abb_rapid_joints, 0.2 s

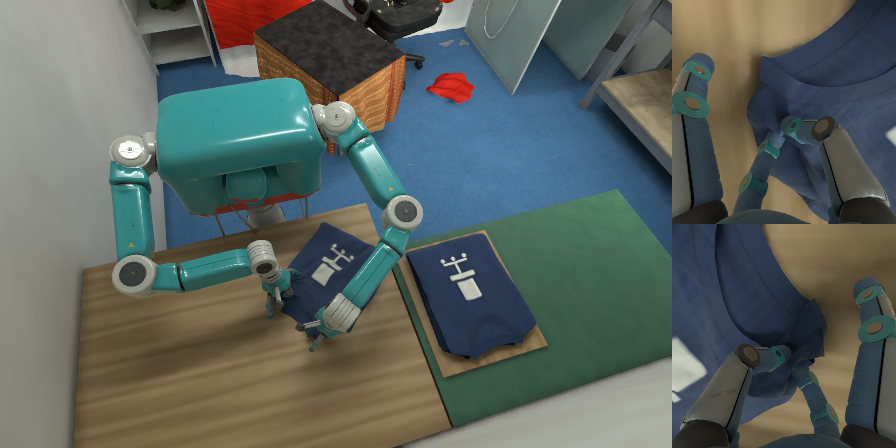R joints 77 21 -79 101 -114 78 48, 383 29 46, 14 14 -98, -65 -73 -20, 0, tips 0 -1 120, 75 0 122, 0 13 120, -76 0 121. L joints 72 35 -70 74 -88 81 -83, 502 129 43, -16 -17 -97, -66 -71 23, 0, tips 0 6 122, 75 0 122, 0 -5 125, -75 0 122. Torso joints 413. Base. Camera 796 88 1132, -49 12 -86, 23 97 0
T_ROB_R: MoveAbsJ [76.6,20.6,-79.0,101.4,-114.1,78.4,48.4], vmax, fine, tool0;
T_ROB_R: g_MoveTo 0.3;
T_ROB_R: Set_thumb [0.0,-0.9,120.0];
T_ROB_R: Set_index [75.3,0.0,121.7];
T_ROB_R: Set_middle [0.0,12.8,120.2];
T_ROB_R: Set_ring [-75.6,0.0,121.4];
T_ROB_L: MoveAbsJ [71.7,35.4,-70.3,74.4,-88.1,81.5,-82.8], vmax, fine, tool0;
T_ROB_L: g_MoveTo 0.0;
T_ROB_L: Set_thumb [0.0,5.7,121.8];
T_ROB_L: Set_index [75.4,0.0,121.6];
T_ROB_L: Set_middle [0.0,-5.4,124.6];
T_ROB_L: Set_ring [-75.3,0.0,121.8];
Set_torso [412.8];
Set_base [0.0,0.0,0.0];

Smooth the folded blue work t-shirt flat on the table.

T_ROB_R: MoveAbsJ [76.6,20.6,-79.0,101.4,-114.2,78.4,48.4], vmax, fine, tool0;
T_ROB_R: g_MoveTo 0.0;
T_ROB_R: Set_thumb [0.0,23.1,97.1];
T_ROB_R: Set_index [75.4,0.0,121.7];
T_ROB_R: Set_middle [0.0,-22.6,88.7];
T_ROB_R: Set_ring [-75.3,0.0,121.6];
T_ROB_L: MoveAbsJ [70.7,35.2,-69.7,72.6,-87.0,81.0,-84.8], vmax, fine, tool0;
T_ROB_L: Set_thumb [0.0,-23.3,96.3];
T_ROB_L: Set_middle [0.0,35.8,75.4];
T_ROB_L: Set_ring [-75.2,0.0,121.6];
